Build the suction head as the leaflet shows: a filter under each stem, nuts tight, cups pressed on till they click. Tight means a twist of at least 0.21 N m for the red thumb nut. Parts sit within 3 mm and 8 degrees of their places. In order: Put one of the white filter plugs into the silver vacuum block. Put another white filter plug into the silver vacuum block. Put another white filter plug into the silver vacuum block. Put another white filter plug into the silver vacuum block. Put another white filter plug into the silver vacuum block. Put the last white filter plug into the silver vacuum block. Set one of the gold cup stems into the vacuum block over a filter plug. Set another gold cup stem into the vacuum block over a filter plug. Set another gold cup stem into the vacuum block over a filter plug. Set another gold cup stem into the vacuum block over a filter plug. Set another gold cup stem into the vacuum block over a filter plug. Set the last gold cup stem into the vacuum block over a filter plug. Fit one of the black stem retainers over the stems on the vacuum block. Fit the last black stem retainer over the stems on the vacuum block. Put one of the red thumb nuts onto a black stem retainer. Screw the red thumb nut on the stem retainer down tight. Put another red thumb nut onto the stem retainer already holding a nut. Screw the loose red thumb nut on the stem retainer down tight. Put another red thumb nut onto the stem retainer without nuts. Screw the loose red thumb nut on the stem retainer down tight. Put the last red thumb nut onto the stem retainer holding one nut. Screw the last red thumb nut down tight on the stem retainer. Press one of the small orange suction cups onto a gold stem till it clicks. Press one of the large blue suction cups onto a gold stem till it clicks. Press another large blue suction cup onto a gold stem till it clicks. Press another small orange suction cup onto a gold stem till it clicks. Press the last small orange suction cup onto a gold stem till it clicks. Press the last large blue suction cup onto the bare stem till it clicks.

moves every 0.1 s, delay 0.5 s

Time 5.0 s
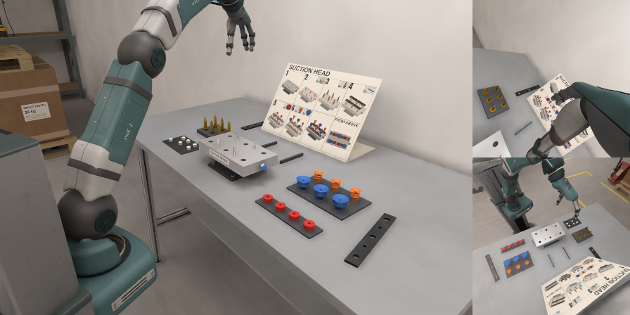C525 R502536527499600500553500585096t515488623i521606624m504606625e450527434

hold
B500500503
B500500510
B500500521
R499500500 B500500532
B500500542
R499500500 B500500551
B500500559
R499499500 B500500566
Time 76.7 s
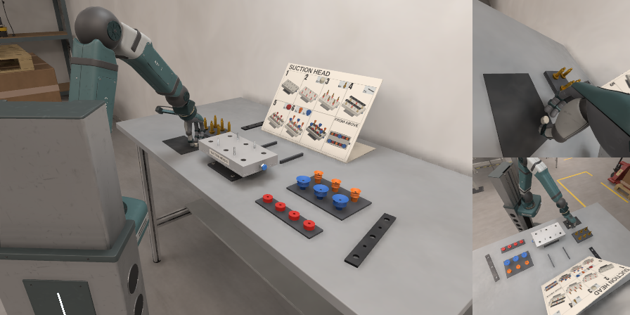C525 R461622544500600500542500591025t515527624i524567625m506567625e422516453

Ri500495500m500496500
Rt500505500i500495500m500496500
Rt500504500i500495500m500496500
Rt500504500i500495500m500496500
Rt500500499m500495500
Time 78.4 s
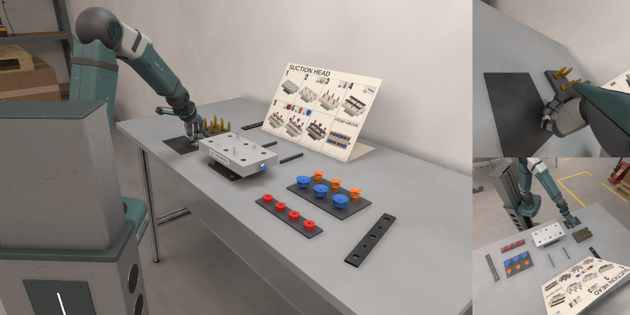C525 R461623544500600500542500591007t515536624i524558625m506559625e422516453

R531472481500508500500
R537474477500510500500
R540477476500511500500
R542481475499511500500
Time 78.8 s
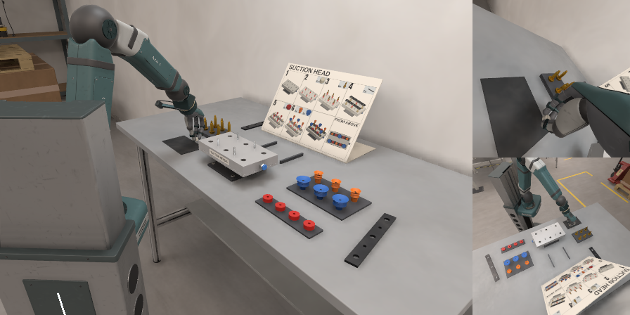C525 R463614543500600500544500590007t515536624i524558625m506559625e421514448

R542484475499510500500
R538493477500509500500
R532503481500508500500
R520512488
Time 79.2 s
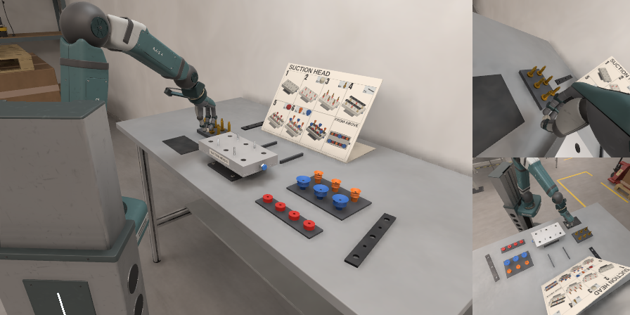C525 R476603534500600501556500583007t515536624i524558625m506559625e419513442

R509514494500502499500
R503510497
hold
hold
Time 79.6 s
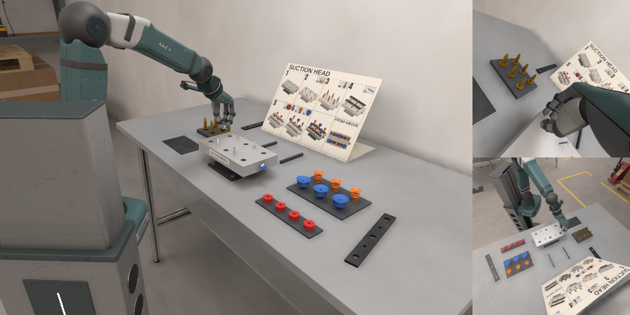C525 R491600526499600500567500574007t515536624i524558625m506559625e421513441

hold
hold
R496500497
R492500494
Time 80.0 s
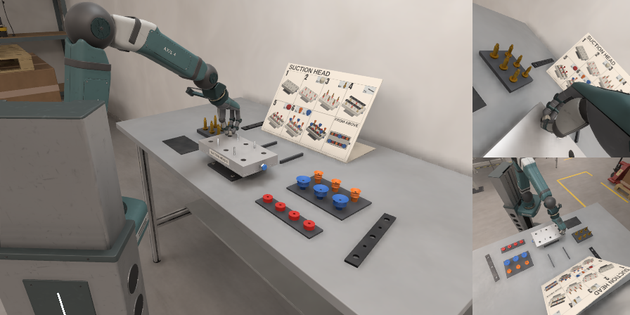C525 R493604524500600500568500573007t515536624i524558625m506559625e422513442

R489500492500499500500
R490500493
R492502494
R494503496
R497502498
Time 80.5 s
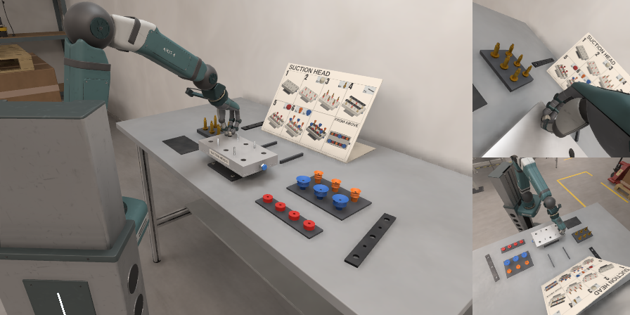C525 R492604523500600500568500573007t515536624i524558625m506559625e421513440

hold
hold
Rt500505498i500497499m500498499
Rt501500500i500499500m500499500
